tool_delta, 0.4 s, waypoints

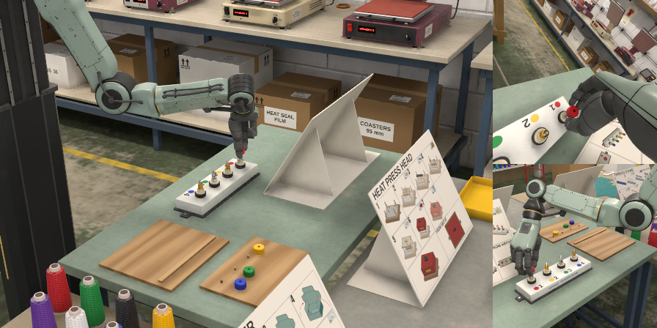R -35 889 1947, 1 100 0, 7 0 100, 30, tips 20 32 149, 31 81 150, 8 81 150, -13 48 80. Base. Camera 988, -1 43 90, 100 2 0

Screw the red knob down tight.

R499500499500501433501t500500500i500500500m500500500r500500499 B500500500
